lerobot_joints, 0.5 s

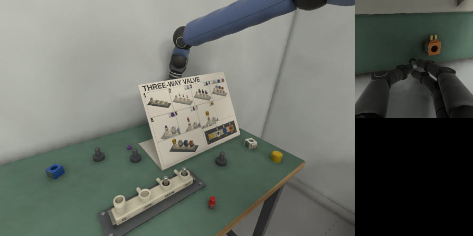R joints 96 36 -122 61 -52 18 51, 1023 -428 59, 21 12 -97, 31 93 18, 0, tips 0 -13 176, 15 13 178, -15 5 176. Torso joints 787. Base. Camera 412 152 439, 60 -66 -45, -73 -68 2
{"j1.pos": 95.8, "j2.pos": 36.2, "j3.pos": -122.3, "j4.pos": 60.8, "j5.pos": -51.8, "j6.pos": 17.8, "j7.pos": 50.8, "grip.pos": 0, "thumb_x.pos": 0.0, "thumb_y.pos": -12.9, "thumb_z.pos": 176.0, "index_x.pos": 15.2, "index_y.pos": 12.8, "index_z.pos": 178.1, "middle_x.pos": -15.2, "middle_y.pos": 4.6, "middle_z.pos": 176.1, "t1.pos": 787.1, "forward.pos": 0.0, "left.pos": 0.0, "turn_left.pos": 0.0}

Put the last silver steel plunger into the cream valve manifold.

{"j1.pos": 98.5, "j2.pos": 31.1, "j3.pos": -120.4, "j4.pos": 62.7, "j5.pos": -55.3, "j6.pos": 16.9, "j7.pos": 56.3, "grip.pos": 0, "thumb_x.pos": 0.0, "thumb_y.pos": -7.8, "thumb_z.pos": 173.9, "index_x.pos": 15.2, "index_y.pos": 5.6, "index_z.pos": 175.5, "middle_x.pos": -15.2, "middle_y.pos": 4.7, "middle_z.pos": 176.0, "t1.pos": 784.8, "forward.pos": 0.0, "left.pos": 0.0, "turn_left.pos": 0.0}
